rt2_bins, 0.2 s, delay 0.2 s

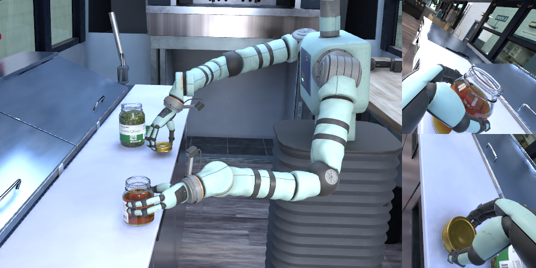R 550 193 942, 0 0 -100, 73 68 0, 51, tips 12 6 104, 18 71 105, 4 69 105. L 554 613 971, 99 -5 -14, -5 -100 0, 58, tips 11 -5 104, 17 -75 105, 3 -76 105. Camera 377 1508 1434, 4 -94 -33, -100 -5 2

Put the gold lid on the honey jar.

0 126 118 141 128 128 145 141 128 129 128 128 128 128 128 128 128 125 100 128 128 128 114 117 128 128 128 128 128 128 128 128 128
